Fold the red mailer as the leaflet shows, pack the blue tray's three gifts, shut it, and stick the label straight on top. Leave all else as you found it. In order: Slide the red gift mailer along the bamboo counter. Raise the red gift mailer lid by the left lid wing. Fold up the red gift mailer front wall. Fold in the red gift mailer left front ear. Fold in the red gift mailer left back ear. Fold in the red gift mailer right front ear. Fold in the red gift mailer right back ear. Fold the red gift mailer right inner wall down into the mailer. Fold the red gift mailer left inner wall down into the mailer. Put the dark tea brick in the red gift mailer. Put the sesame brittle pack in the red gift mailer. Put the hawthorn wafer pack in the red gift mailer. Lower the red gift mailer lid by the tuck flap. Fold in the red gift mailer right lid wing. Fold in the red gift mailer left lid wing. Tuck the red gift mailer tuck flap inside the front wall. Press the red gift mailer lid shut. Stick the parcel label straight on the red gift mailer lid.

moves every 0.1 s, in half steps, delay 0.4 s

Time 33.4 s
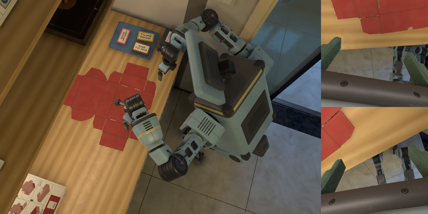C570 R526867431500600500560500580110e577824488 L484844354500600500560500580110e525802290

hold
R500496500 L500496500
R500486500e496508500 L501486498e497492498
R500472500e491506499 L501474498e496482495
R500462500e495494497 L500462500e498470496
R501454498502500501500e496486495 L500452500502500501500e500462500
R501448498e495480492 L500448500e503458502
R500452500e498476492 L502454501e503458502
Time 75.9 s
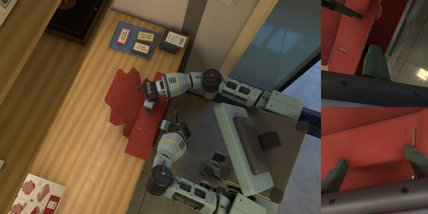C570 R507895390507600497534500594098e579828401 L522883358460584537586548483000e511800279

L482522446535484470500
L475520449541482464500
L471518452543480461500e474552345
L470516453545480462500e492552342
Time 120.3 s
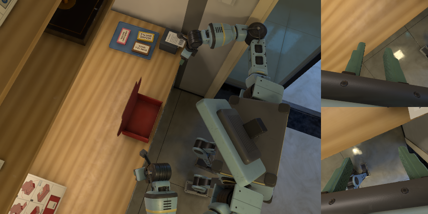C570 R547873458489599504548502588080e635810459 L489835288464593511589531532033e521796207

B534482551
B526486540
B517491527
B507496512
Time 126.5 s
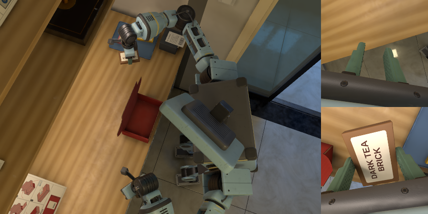C570 R475846440500600500477500597069e543803475 L477835271463593499575531559033e534797204

R579444429499470497500
R570456428499470497500
R557480427499470497500
R541504427498470499500
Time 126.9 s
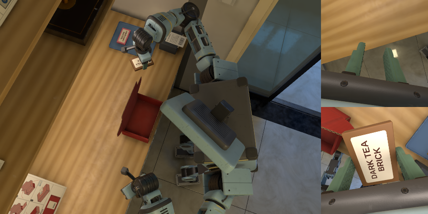C570 R493831425499600500455499589069e547799476 L477835271463593499575531559033e534796204

R521530424498470499500
R506552422498470499500e446488469
R491576419498470499500e436496463
R481592420498470499500
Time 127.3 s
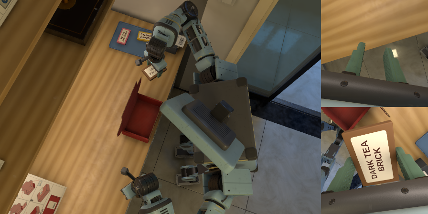C570 R508823409500600501436499577069e543794474 L477835271463593499575531559033e534796204

R477600420498470499500
R475602419497470501500
R473602418499470502500
R477596422499472502500e432540432
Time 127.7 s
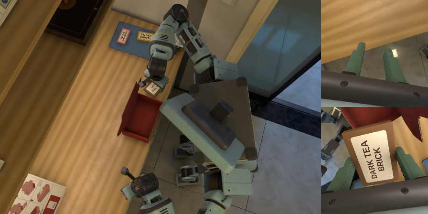C570 R508837392500600501420500560069e531791467 L477834271463593499575531559033e534796204

R487558452497482501500e463524458
R495520485e490510486
hold
hold
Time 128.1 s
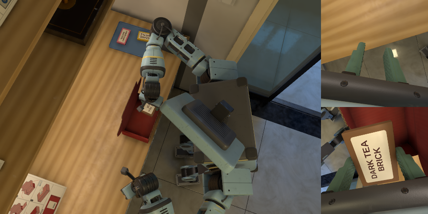C570 R504856376500600501409500542069e513799452 L477835271463593499575531559033e534796204

R500500500
hold
hold
R498500499
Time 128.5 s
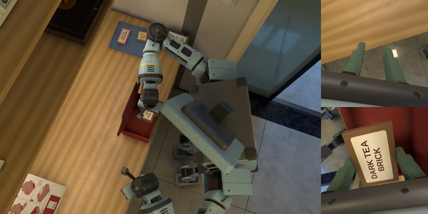C570 R502864370500600500406500535069e508802447 L477834271463593499575531559033e533797204

hold
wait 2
R483528497
R466558493
R473574495
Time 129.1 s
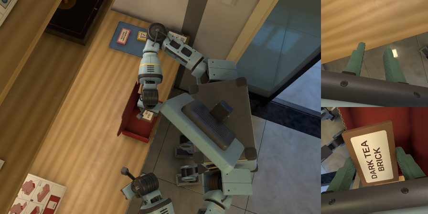C570 R502864370500600500406500535069e508802447 L477835271463593499575531559033e533797204

R485580498e493538489
R496582500e495538490
R499578502e498540492
R499560502
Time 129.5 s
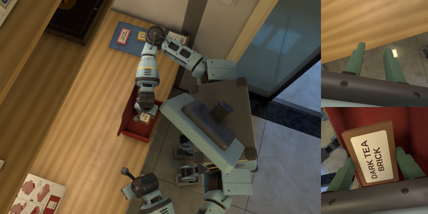C570 R497873369500600500406501535069e507806445 L477835271463593499575531559033e533797204

R500538500500500500513
R500520500
hold
hold
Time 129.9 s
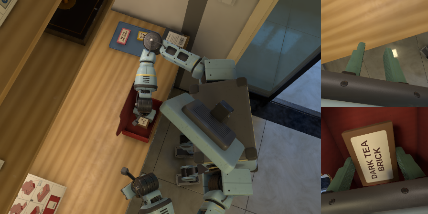C570 R496890369500600500406500535069e506815443 L477835271463593499575531559033e534797204

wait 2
R500460500
R503422499
R503410499
R506412501500500500488e505448508
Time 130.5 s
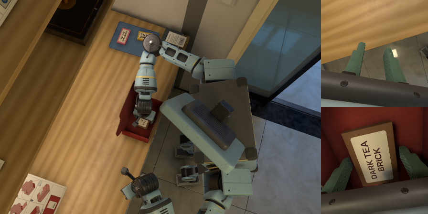C570 R496894369500600500406500535082e506818443 L477835271463593499575531559033e534796204

R521408508500502500500e512444515
R534406521500504500500e524448526
R534400544501512498500
R527398566501520498500
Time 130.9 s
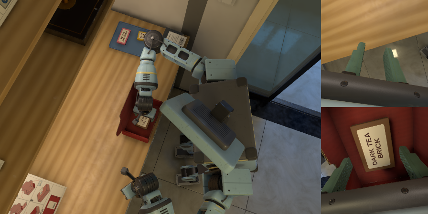C570 R496880369500600500406500535082e506812444 L477835271463593499575531559033e534796204

R520394578500524500500
R515398582501526498500
R507414584501526498500
R495434588501526498500e574492548
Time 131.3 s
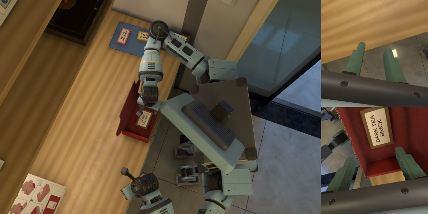C570 R502859374500600500408500539070e512800451 L477835270463593499575531559033e534797204

R479460591501526498500e568502542
R465482594501526498500
R452508600500526500500
R440526604500526500500
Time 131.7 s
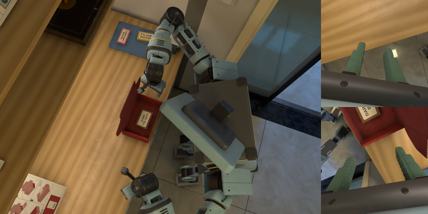C570 R505837392499600500417500556070e529793465 L477835271463593499575531559033e534796204

R432542606503526499500
R427550606502526501500
R426552607502526501500
R426552607502526501500
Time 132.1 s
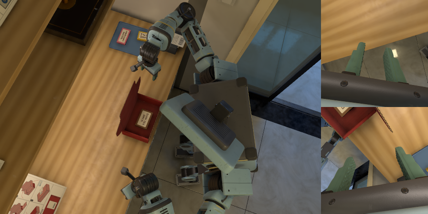C570 R498832412500600499429501571070e542797474 L477835271463593499575531559033e534797204

R426554607502526501500e488506497
R427554606502526501500
R426552607503526502500
R431552608503526502500
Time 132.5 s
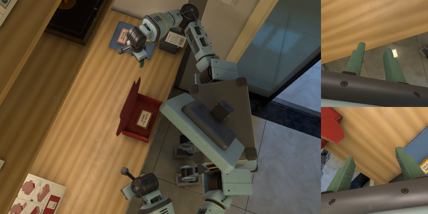C570 R483842436500600499445501583070e547803477 L477835271463593499575531559033e534797204

R446552603502526501500
R466548597502526501500
R496542587503526502500
R527538578502524501500e517506511
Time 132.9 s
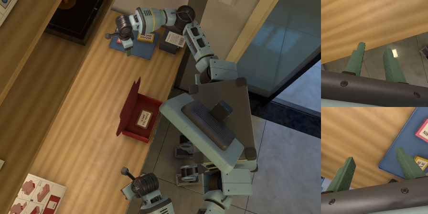C570 R467853459500600499462501592070e542805475 L477835271463593499575531559033e533797204

R560534570502526501500
R584528562502526501500
R607528555502526501500
R620522549500526500500
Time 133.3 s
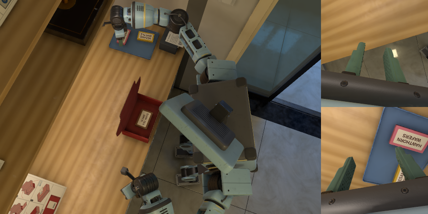C570 R460863480500600499481501598070e537808472 L477835271463593499575531559033e533797204

R626522547500524500500
R618522545500522500500
R573512526500514500500
hold
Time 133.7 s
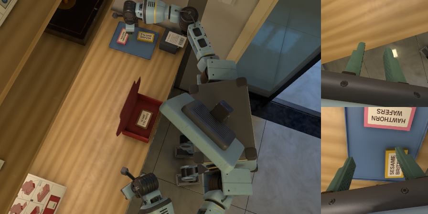C570 R477870494500600500501500600070e553810479 L477835271463593499575531559033e534797204

R498500499
R497500501499500497500
R500500500
hold
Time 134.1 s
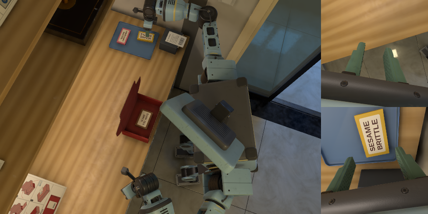C570 R501874503499600500516500599070e575812482 L478835271463593499575531559033e534797204

hold
hold
R492524502
R483550504
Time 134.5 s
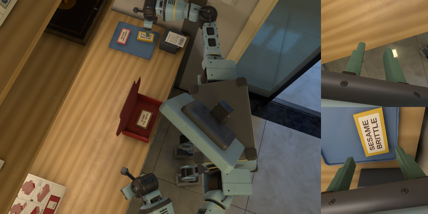C570 R501874503500600500517500599070e575812482 L477835271463593499575531559033e534797204

R481556505
R482550506
R489544503
R497538501
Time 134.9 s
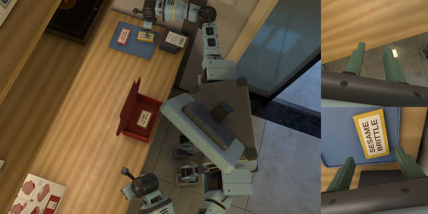C570 R499878503500600500517500599070e574812482 L477835270463593499575531559033e534797204

R500532500
R500528500
R500516500
hold
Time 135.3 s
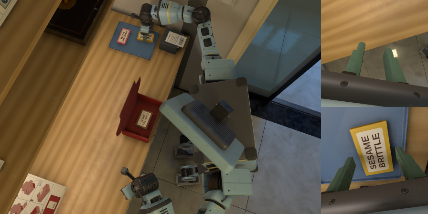C570 R496889504500600500517500599070e568813482 L477835271463593499575531559033e534797204

R500500500
R500500500500500500481
hold
hold
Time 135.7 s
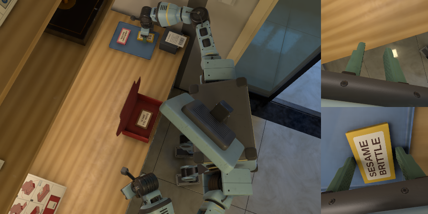C570 R496894504500600500516500599070e566813482 L477835271463593499575531559033e534797204

hold
hold
R500500500500500500492
hold
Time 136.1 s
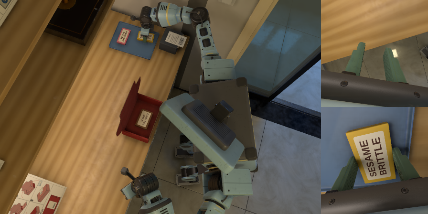C570 R496894504500600500516500599059e566813482 L477835271463593499575531559033e534797204

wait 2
R500484500
R500462500
R497436498
R487420494500498500500
R455430481500492500500
R421450465500484500500
R395464453500478500500e406488484
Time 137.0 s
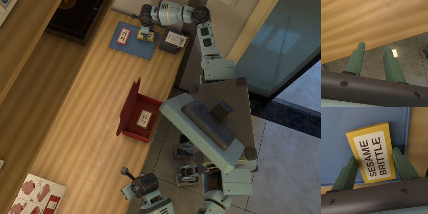C570 R496890504500600500517500599059e567813482 L477835271463593499575531559033e534797204

R386470448500476500500e392482473
R391466444502476501500
R408470440500476500500
R431466436500476500500
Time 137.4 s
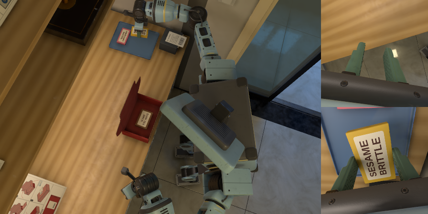C570 R484874498500600500508500600059e562812481 L477835271463593499575531559033e534797204

R458460431500476500500
R487452426500476500500
R513448419499476502500
R541444415499476502500e538482519
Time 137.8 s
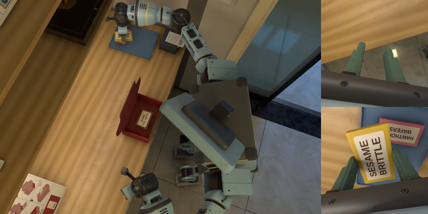C570 R462867485500600499489501599059e540808474 L477835271463593499575531559033e534796204

R560442410500476500500e544482520
R570440409498476499500e539488517
R574438407498476499500e537492513
R574440407499476497500e524490510
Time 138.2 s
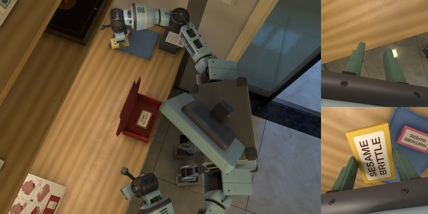C570 R461856468499600500471500596059e537806473 L477835271463593499575531559033e534796204

R574440407499476497500e514486504
R574442407498476496500e507486500
R574440407497476498500e499482497
R571448408498476499500e489474491
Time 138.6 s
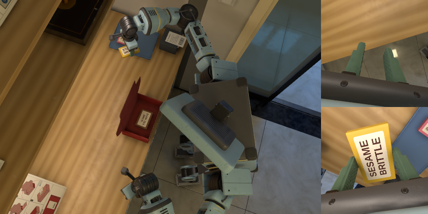C570 R476842448499600501454499589059e546803476 L477834271463593499575531559033e534797204

R565456406498476499500
R552476408499476497500
R543498409499476497500
R530524410498476499500
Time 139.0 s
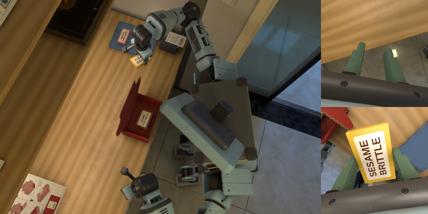C570 R492830427499600500438499578059e548799477 L477835271463593499575531559033e534797204

R517546412498476499500
R504568413498476499500e434498459
R495586412498476499500e427506455
R491598412498476499500e423514445
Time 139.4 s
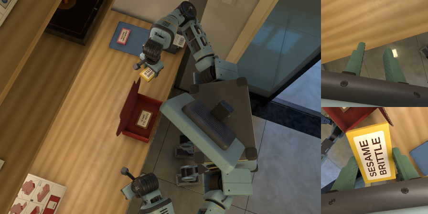C570 R503826407499600501424499565059e541793473 L477835271463593499575531559033e534796204

R488602413497476501500
R488602413497476501500
R490594418498478499500
R494558449498488499500
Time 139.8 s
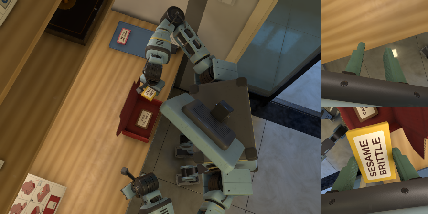C570 R504842388500600501414500550059e527793464 L477835271463593499575531559033e533797204

R499520483499496502500
R500502500
hold
hold
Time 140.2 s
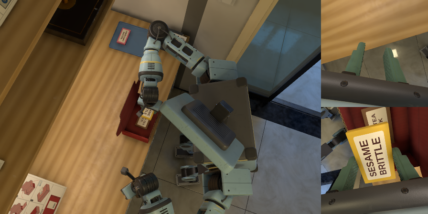C570 R502863371501600501406501535059e510800449 L477835270463593499575531559033e533797204

hold
R483526497
R469552493
R474566493e489530488
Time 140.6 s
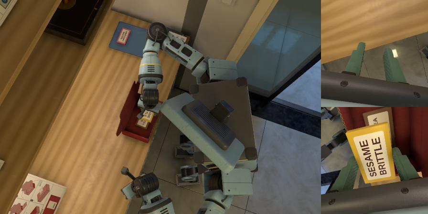C570 R502864370500600500406500534059e508801447 L477835271463593499575531559033e534797204

R483570497e492530490
R493570500
R499566502
R499550502
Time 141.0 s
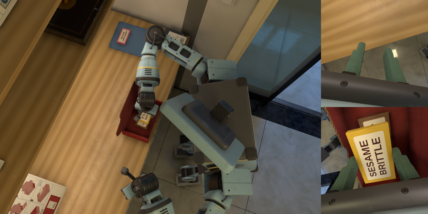C570 R498872369500600500406500534059e507805445 L477835271463593499575531559033e534797204

R500534500500500500513
R500516500
hold
R500500500
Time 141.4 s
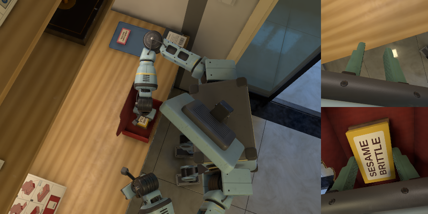C570 R496887369500600500406500534059e506812444 L477835271463593499575531559033e534797204

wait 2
R500466500
R501434498
R504424500e505454508
R510424504500500500493e508452510
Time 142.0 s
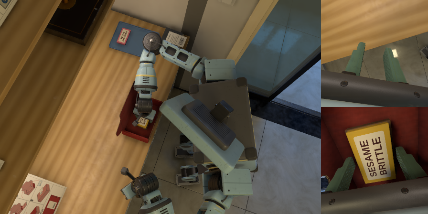C570 R496890369500600500406500534072e505815443 L477835271463593499575531559033e534797204

R521420508e514456516
R531418519e522458525
R531410541e540454546
R525402562e557458559
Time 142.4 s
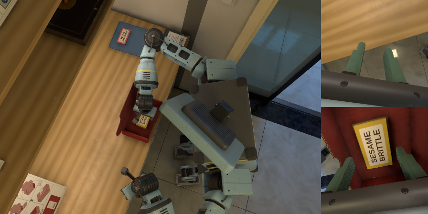C570 R497878369500600500406500534072e506809444 L477835271463593499575531559033e534797204

R521398576e573462569
R517402583e578472567
R506420586e578490560
R492440589501498498500e575502554
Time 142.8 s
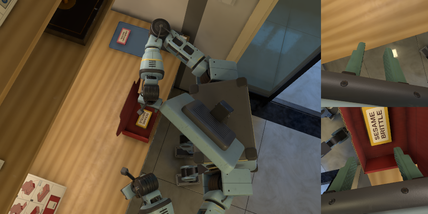C570 R503857376499600500406499534065e512799451 L477835270463593499575531559033e534797204

R476466596e567514544
R463490602e562528541
R451512606e555530532
R441532610
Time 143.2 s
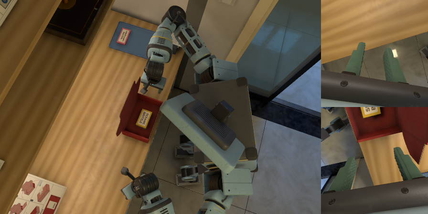C570 R505837394499600500406499534065e529793465 L477835271463593499575531559033e534796204

R434540610
R432542613502498501500
R432546613
R432546613
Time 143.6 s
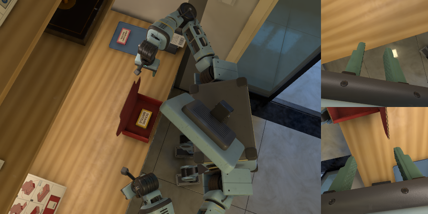C570 R496836416500600499406500533065e543798474 L477835271463593499575531559033e534796204

R432546613
R431546615e483502494
R432546613502498501500
R432544613
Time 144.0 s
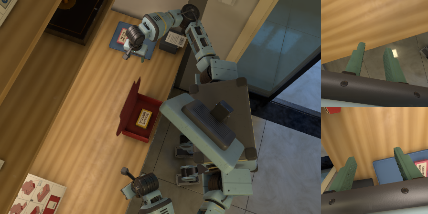C570 R481845440500600499405501532065e548804477 L477835271463593499575531559033e534797204

R440548611
R450546610
R473550612
R497554616e468514483
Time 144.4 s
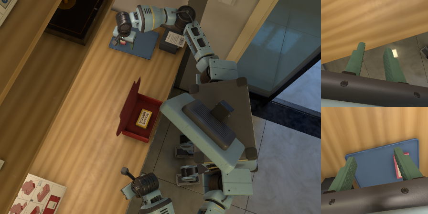C570 R466855465500600499405501532065e544805476 L477835271463593499575531559033e534796204

R521556619503498499500
R535554614
R527536573
R511514528503500502500
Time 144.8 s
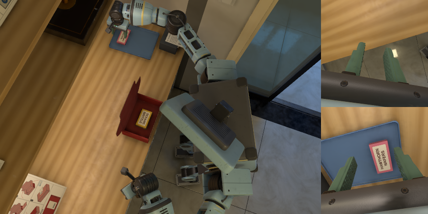C570 R458865489500600498405501532065e534808471 L477835271463593499575531559033e534796204

hold
hold
hold
hold
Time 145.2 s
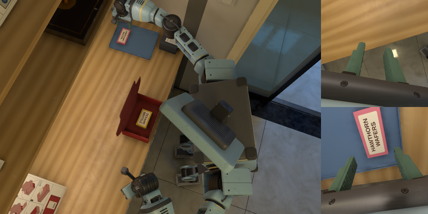C570 R463874507500600499405501531065e529813468 L477835271463593499575531559033e534797204

R499502502
R499502502
hold
hold
R498524492500498500500
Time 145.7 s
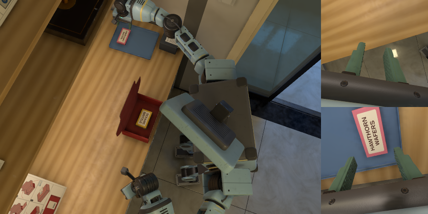C570 R463874508500600500405500531065e530813468 L477835271463593499575531559033e534797204

R495548481
R495556478500498500500
R494552482
R496544488
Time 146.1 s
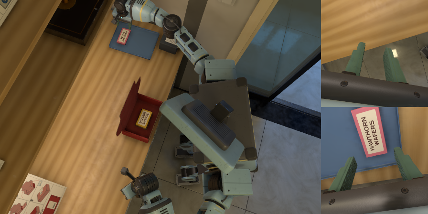C570 R463875508500600500405500531065e529813468 L477835271463593499575531559033e534797204

R499536494
R500532500
R500530500
R500518500
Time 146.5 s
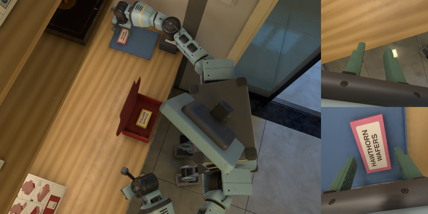C570 R462885504500600500404500529065e529817468 L477835271463593499575531559033e534797204

hold
R500500500
R500500500500498500481
R500500500
